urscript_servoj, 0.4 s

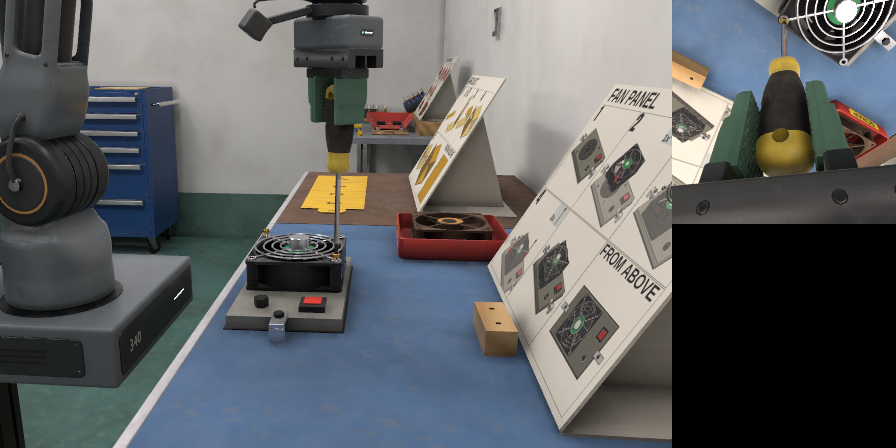R joints 7 2 99 0 78 127, 443 -49 235, 0 1 -100, -72 70 0, 31. Torso joints 398. Base. Camera 503 -768 288, -8 97 -25, 100 9 1
servoj([0.1301, 0.0398, 1.7307, 0.0084, 1.3696, 2.2109])
rq_move(170)
set_torso([0.398])
set_base([0.000, 0.000, 0.0000])

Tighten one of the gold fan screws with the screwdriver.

servoj([0.1288, 0.0322, 1.7411, 0.0065, 1.3602, 2.4408])
rq_move(196)
set_base([0.000, 0.000, 0.0001])
